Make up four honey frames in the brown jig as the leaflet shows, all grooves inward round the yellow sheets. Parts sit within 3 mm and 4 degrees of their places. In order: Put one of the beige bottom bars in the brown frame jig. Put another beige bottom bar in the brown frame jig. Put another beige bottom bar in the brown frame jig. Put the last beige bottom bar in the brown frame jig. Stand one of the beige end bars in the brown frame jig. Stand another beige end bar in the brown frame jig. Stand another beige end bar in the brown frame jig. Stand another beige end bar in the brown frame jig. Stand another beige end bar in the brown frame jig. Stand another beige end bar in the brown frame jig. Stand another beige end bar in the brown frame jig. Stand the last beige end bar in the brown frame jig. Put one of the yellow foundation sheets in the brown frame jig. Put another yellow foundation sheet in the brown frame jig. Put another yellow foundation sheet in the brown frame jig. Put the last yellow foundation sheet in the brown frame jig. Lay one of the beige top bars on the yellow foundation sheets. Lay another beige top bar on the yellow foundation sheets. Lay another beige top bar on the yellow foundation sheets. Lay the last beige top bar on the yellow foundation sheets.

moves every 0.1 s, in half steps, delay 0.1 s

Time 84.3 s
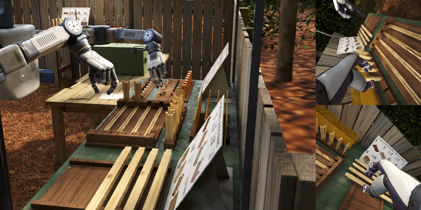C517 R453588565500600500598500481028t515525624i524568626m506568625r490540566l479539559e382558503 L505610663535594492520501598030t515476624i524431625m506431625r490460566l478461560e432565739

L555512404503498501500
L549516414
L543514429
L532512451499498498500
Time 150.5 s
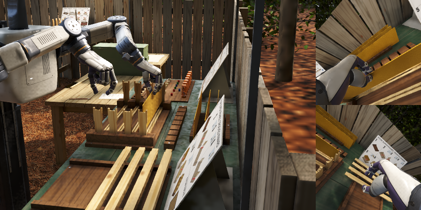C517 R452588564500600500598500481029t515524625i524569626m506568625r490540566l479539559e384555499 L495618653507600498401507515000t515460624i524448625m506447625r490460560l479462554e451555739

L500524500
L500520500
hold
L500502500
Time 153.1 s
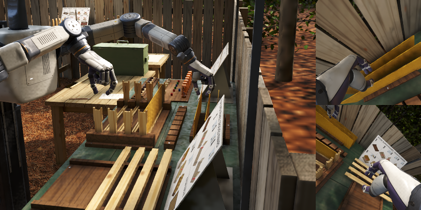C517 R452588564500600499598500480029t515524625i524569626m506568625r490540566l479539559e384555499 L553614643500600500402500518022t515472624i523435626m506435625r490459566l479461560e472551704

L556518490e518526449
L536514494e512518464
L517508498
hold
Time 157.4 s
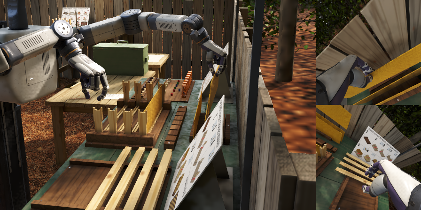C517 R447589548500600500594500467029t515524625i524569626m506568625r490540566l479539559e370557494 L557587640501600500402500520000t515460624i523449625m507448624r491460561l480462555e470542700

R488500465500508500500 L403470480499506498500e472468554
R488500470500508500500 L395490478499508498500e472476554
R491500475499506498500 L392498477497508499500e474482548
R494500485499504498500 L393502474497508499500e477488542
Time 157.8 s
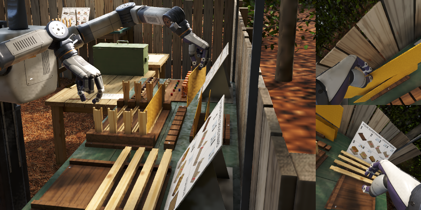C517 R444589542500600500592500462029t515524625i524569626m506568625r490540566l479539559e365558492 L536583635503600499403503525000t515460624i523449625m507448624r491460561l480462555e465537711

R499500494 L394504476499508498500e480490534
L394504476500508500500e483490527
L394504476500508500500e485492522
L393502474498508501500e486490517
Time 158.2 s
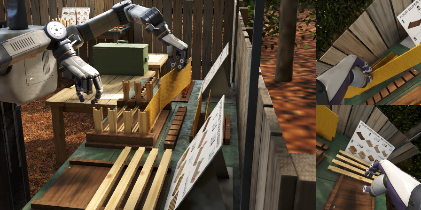C517 R444588541501600500592499461029t515524625i524569626m506568625r490540566l479539559e364558492 L515584630504600499405504530000t515460624i523449625m507448624r491460561l480462555e461535717

L394504476497508499500e488490511
L406504478499508498500
L422506483500506500500
L446504488500504500500
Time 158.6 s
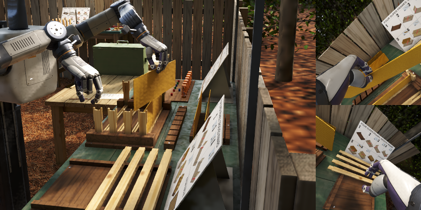C517 R444588541501600500592499461029t515524625i524569626m506568625r490540566l479539559e364559492 L496585626506600497406506534000t515460624i523449625m507448624r491460561l480462555e459533719

L464502492
L482502496
hold
L500500500
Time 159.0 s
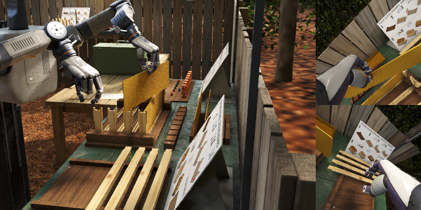C517 R444589541501600500592500461029t515524625i524569626m506568625r490540566l479539559e364559492 L491585625506600497407506535000t515460624i523449625m507448624r491460561l480462555e459532718

hold
hold
B498500505
B494499519
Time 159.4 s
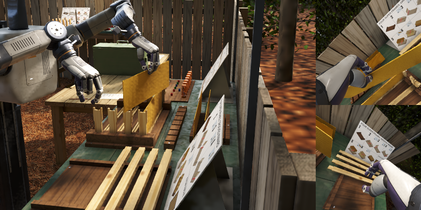C517 R445589542500600500592500462029t515524625i524569626m506568625r490540566l479539559e364559492 L491585626505600497406506534000t515460624i523449625m507448624r491460561l480462555e459532719

B488497538
B483496553
B481497559
B483498554
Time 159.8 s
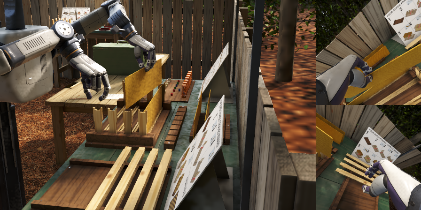C517 R450589556500600500596500474029t515524625i524569626m506568625r490540566l479539559e377559496 L485585644506600498403506522000t515460624i523449625m507448624r491460561l480462555e440532733

B488499541
B494500521
hold
hold
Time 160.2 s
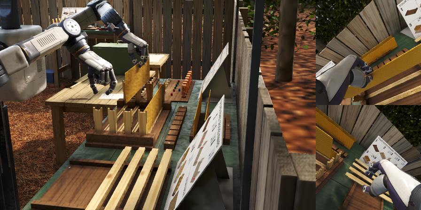C517 R452588565500600500598499481029t515524625i524569626m506568625r490540566l479539559e384559499 L480585656506600498401506515000t515460624i523449625m507448624r491460561l480462555e429533741

hold
hold
hold
L499506503
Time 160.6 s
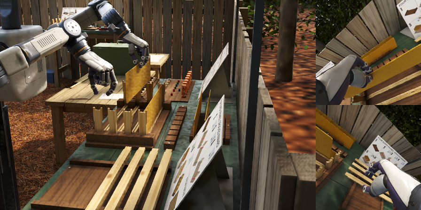C517 R452588564501600500598499481029t515524625i524569626m506568625r490540566l479539559e384559499 L480585655506600498401506515000t515460624i523449625m507448624r491460561l480462555e430532740

L499512503503498501500
L499516503
L498514501503498501500
hold
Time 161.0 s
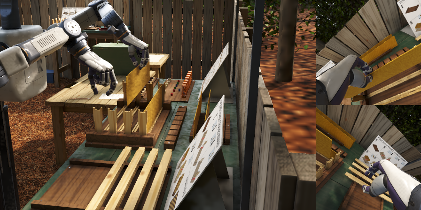C517 R452589564500600500598500481029t515524625i524569626m506568625r490540566l479539559e384559499 L480588656505600500401505514000t515460624i523449625m507448624r491460561l480462555e430533740

hold
L501500502
hold
hold
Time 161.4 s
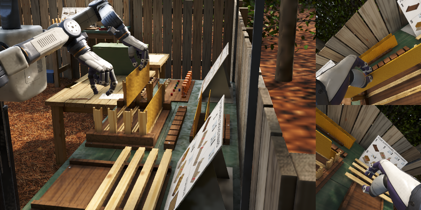C517 R452589564501600500598500481029t515524625i524569626m506568625r490540566l479539559e384559499 L480588656505600500401505514000t515460624i523449625m507448624r491460561l480462555e430533740

hold
L501504497502500499500
L501510497
L501516497503498501500
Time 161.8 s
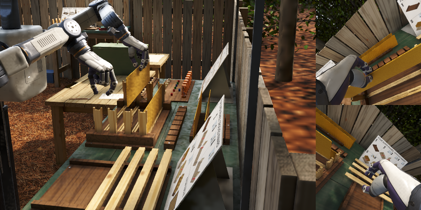C517 R452589564501600500598499481029t515524625i524569626m506568625r490540566l479539559e384559499 L480589656506600501401506514000t515460624i523449625m507448624r491460561l480462555e431533740

L500518500
L500518500500500500500
L500516500
L500516500
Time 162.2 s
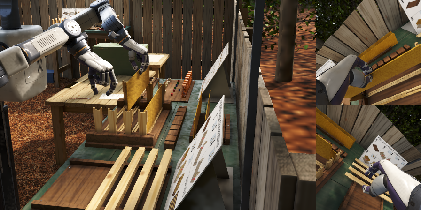C517 R452589564501600500598500481029t515524625i524569626m506568625r490540566l479539559e384559499 L480593656506600502401505513000t515460624i523449625m507448624r491460561l480462555e432535739

L500514500
hold
L500502500
hold
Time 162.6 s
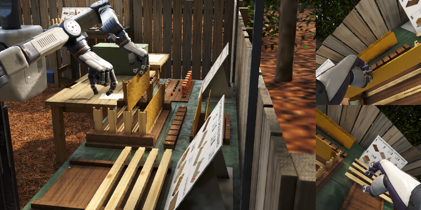C517 R452589564501600500598499481029t515524625i524569626m506568625r490540566l479539559e384559499 L480595656506600501401505513000t515460624i523449625m507448624r491460561l480462555e432536739

hold
L500510500
L500522500
L500542500e508510498
L500554500e512516496
L498564501e515524494
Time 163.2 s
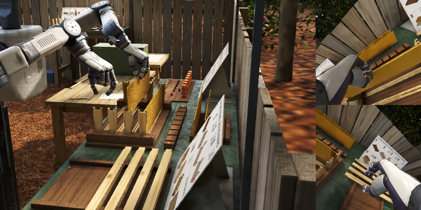C517 R452588564501600500598499481029t515524625i524569626m506568625r490540566l479539559e384559499 L480602656505600502401505513000t515460624i523449625m507448624r491460561l480462555e434538739

L498566501e516528496
L500566500e516530496
L500564500498500501500e515530494
L500550500e511522494
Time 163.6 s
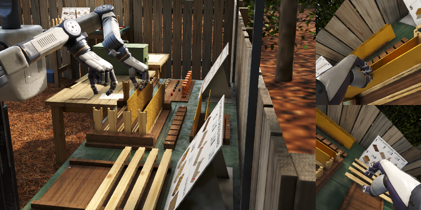C517 R452589564500600500598500481029t515524625i524569626m506568625r490540566l479539559e384559499 L480614656505600501401505513000t515460624i523449625m507448624r491460561l480462555e437544737

L498536501
L497526499
L499518498
L500510500
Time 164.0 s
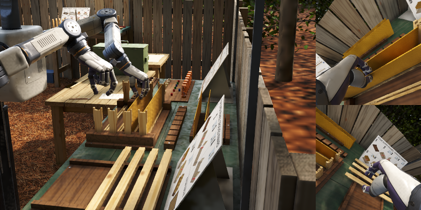C517 R452589564500600500598500481029t515524625i524569626m506568625r490540566l479539559e384559499 L480622656505600501401505513000t515460624i523449625m507448624r491460561l480462555e439547737

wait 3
L500500500t501491497i499505498m499504498l500501500
Lt500499500i500501500m500501500l500500501
Lt500502500i500498500m500498500l500499500
L500496500t500504500i500496500m500496500l500499500
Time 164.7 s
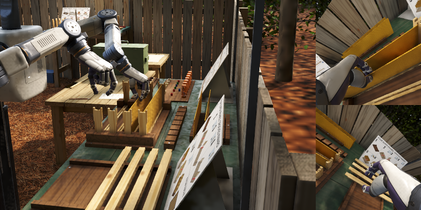C517 R452589564501600500598500481029t515524625i524569626m506568625r490540566l479539559e384559499 L480623656505600501401505513000t515462624i524448625m507447625r491460561l479462555e439547737

L500486500t500510500i501487501m500489500r500500501l500500501
L502474499t500510500i500488500m500489500r500500502
L516458496t500506500i500492500m500492500r500501503l500500502
L535448493r500500502l500500502
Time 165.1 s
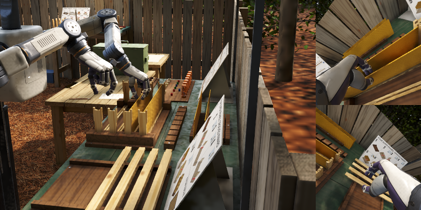C517 R452589564501600500598499481029t515524625i524569626m506568625r490540566l479539559e384559499 L481618656505600501401505513021t515472624i524436625m507435625r491460563l479462556e438545737

L568458486501502502500m499500501r500500502e507476480
L597474482r500500502l500500502e519484464
L616488478499502503500e529494453
L616494478499502503500r499500502e531502449
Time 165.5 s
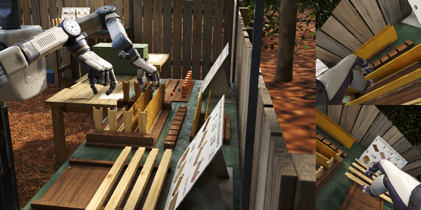C517 R452589564501600500598499481029t515524625i524569626m506568625r490540566l479539559e384559499 L495611653504600501401504514021t515472624i524436625m506435625r491460565l479462558e441542731

L616496478l500499501e535510442
L614498479500502500500e534516441
L616504478500504500500e536524433
L617510477498504501500e537532425
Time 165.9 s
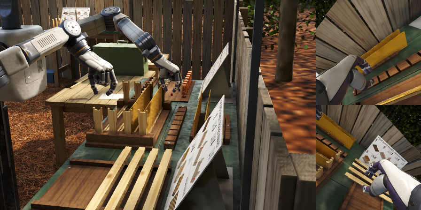C517 R452589564501600500598499481029t515524625i524569626m506568625r490540566l479539559e384559499 L519610649502600501401502516021t515472624i524436625m506435626r490460566l478461559e449545718

L616520478e537542416
L611522478500502500500e534548407
L600524482500502500500
L584524484500502500500
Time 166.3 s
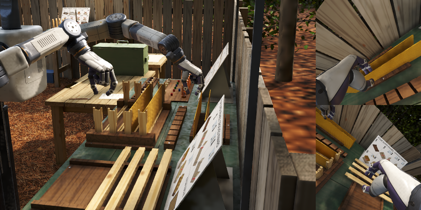C517 R452588564501600500598499481029t515524625i524569626m506568625r490540566l479539559e384558499 L542614644500600500402500518021t515472624i524436625m506435626r490460566l478461559e455554700

L561524490
L539516492
L519508497
hold
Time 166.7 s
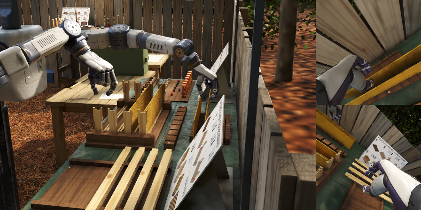C517 R452589564500600500598500481029t515524625i524569626m506568625r490540566l479539559e384559499 L553617642500600500402500518021t515472624i524436625m506435626r490460566l478461559e457562687

hold
hold
hold
L500508500t500496500i500505500m500505500
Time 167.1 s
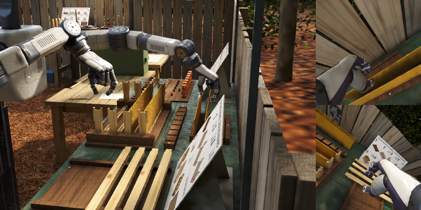C517 R452589564501600500598499481029t515524625i524569626m506568625r490540566l479539559e384559499 L553617642501600500402500518021t515472624i524436625m506435626r490460566l478461559e457562687

L500518500
L500530500i500505500m500506500
L500536500498500501500t500497501i500505500m500506500
L500532500t500497501i500505500m500506500
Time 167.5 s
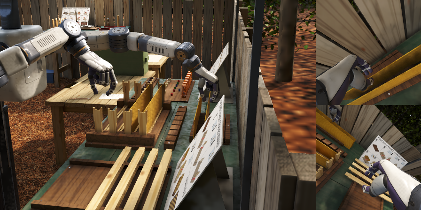C517 R452589564501600500598499481029t515524625i524569626m506568625r490540566l479539559e384559499 L553622642500600500402500518012t515468624i524441625m506441626r490460566l478461559e457565686

L501524502t500496500i500505500m500506500
L500512500t500494500i500506500m500506500
Lt500494500i500505500
Lt500494500
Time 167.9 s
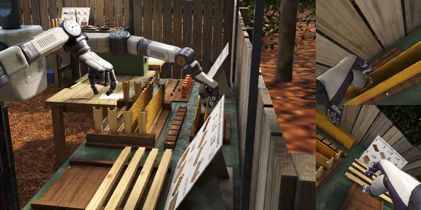C517 R452589564501600500598500481029t515524625i524569626m506568625r490540566l479539559e384559499 L553626642500600500402500518001t515464625i524447626m506448626r490460566l478461559e457567686

Lt501492497i499503498m500504497r500500499
Lt502485494i497507497m499508495r500500497l501500497
Lt503479490i497510495m499511493
Lr500500497
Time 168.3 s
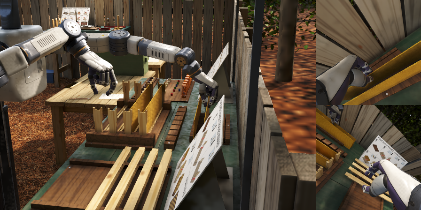C517 R452589564500600500598500481029t515524625i524569626m506568625r490540566l479539559e384559499 L553626642500600500402500518000t515461624i523448625m506449626r490460565l479461558e457567686

Lt503479491i498510496m500512494r500500497l501499498
Ll501499498
Ll501501498
Lm497510495r500500499l501502499
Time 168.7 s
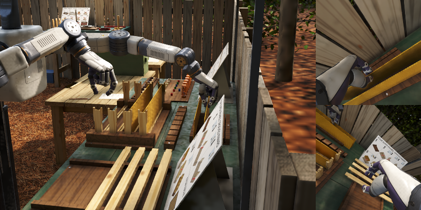C517 R452589564501600500598500481029t515524625i524569626m506568625r490540566l479539559e384559499 L553626642500600500402500518000t516462624i525449625m509449625r490460561l479461555e457567686

hold
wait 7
L500488500
L500474500
L500450500
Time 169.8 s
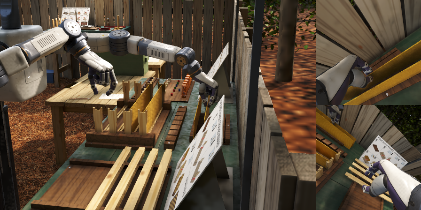C517 R452589564500600500598500481029t515524625i524569626m506568625r490540566l479539559e384559499 L554624642500600500402500518000t516461624i525449625m509449626r490460561l479462554e457566687

L498428501
L496408502e497448506
L492394502e495440507
L490386503e495440503
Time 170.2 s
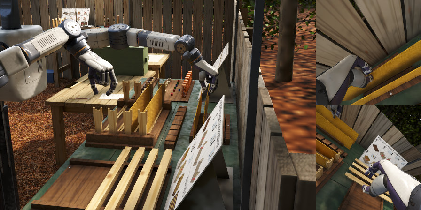C517 R452589564501600500598500481029t515524625i524569626m506568625r490540566l479539559e384558499 L553607643500600500402500518000t516461624i525449625m509449626r490460561l479462554e457556688

L486388503e491442505
L464402506
L438422511
L412452518
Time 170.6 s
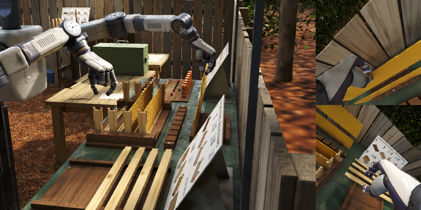C517 R452589564500600500598500481029t515524625i524569626m506568625r490540566l479539559e384559499 L546587643500600500402500518000t516461624i525449625m509449626r490460561l479462554e454544696

L396476522500498500500
L388494524502498499500e460460602
L387500523499498498500e457464592
L388502520
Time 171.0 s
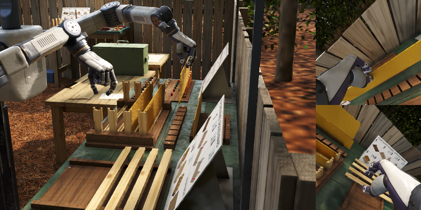C517 R452589564500600500598500481029t515524625i524569626m506568625r490540566l479539559e384559499 L524583648502600500402502517000t516461624i525449625m509449626r490460561l479462554e446535717

L386504521500498500500
L387504523
L387504523500498500500e457488560
L389502522e458488552
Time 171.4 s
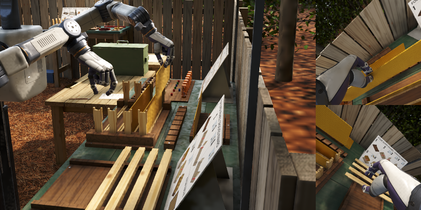C517 R452589564500600500598500481029t515524625i524569626m506568625r490540566l479539559e384559499 L499584653504600500401504516000t516461624i525449625m509449626r490460561l479462554e437532731

L388502520500498500500e459492550
L390504519e463498545
L392508520e464500542
L404510520500498500500e467500536
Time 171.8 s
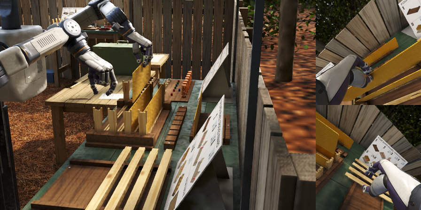C517 R452588564501600500598500481029t515524625i524569626m506568625r490540566l479539559e384559499 L477585657505600500401505515000t516461624i525449625m509449626r490460561l479462554e429531741

L420512516
L442510511
L463506507501500502500
L483504502
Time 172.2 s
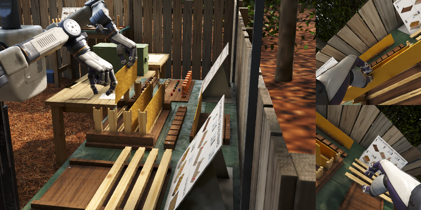C517 R452589564501600500598500481029t515524625i524569626m506568625r490540566l479539559e384559499 L466587659505600500401505514000t516461624i525449625m509449626r490460561l479462554e425532745

hold
L499500498
hold
hold
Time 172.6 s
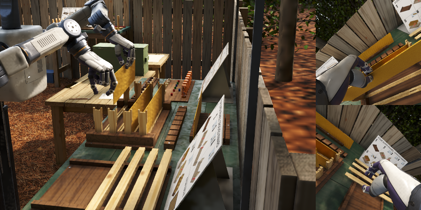C517 R452589564500600500598500481029t515524625i524569626m506568625r490540566l479539559e384559499 L465587659505600500401505514000t516461624i525449625m509449626r490460561l479462554e425532745

L500504500502502499500
L500506500501506497500
L500510500501506497500
L501508502501506497500
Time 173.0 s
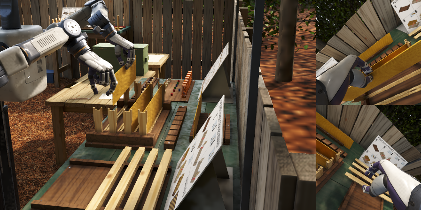C517 R452589564501600500598500481029t515524625i524569626m506568625r490540566l479539559e384559499 L465588659506600501402506517000t516461624i525449625m509449626r490460561l479462554e425533746

L501506502
hold
hold
hold
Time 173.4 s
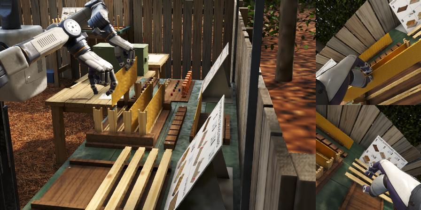C517 R452589564501600500598500481029t515524625i524569626m506568625r490540566l479539559e384559499 L466589659507600501402506518000t516461624i525449625m509449626r490460561l479462554e425533746

L500504500499500498500
L502508499
L502514499499500498500
L500516500
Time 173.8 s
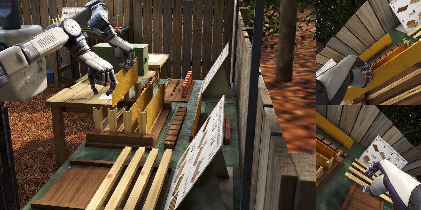C517 R452589564501600500598499481029t515524625i524569626m506568625r490540566l479539559e384559499 L466590659508600501402507518000t516461624i525449625m509449626r490460561l479462554e425534746

L500518500
L500518500
L500518500
L500514500
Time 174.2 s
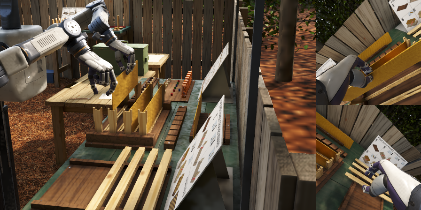C517 R452589564501600500598500481029t515524625i524569626m506568625r490540566l479539559e384559499 L466594659508600500402508518000t516461624i525449625m509449626r490460561l479462554e426536746

L500508500
hold
hold
hold
L500510500
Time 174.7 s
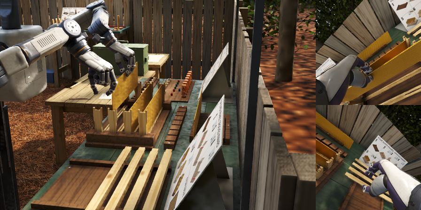C517 R452589564501600500598500481029t515524625i524569626m506568625r490540566l479539559e384559499 L466595659508600500402508518000t516461624i525449625m509449626r490460561l479462554e426536746

L500522500e504502498
L500540500e510510497
L502552499e515518494
L502564499e519526494
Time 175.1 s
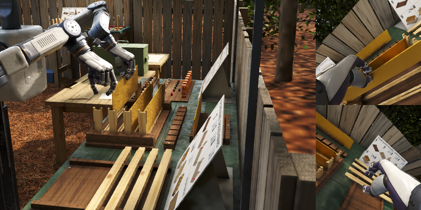C517 R452588564501600500598499481029t515524625i524569626m506568625r490540566l479539559e384559499 L466602659508600500402508518000t516461624i525449625m509449626r490460561l479462554e428538745

L502568499e521528493
L501568502e520528491
L498562501
L498550501
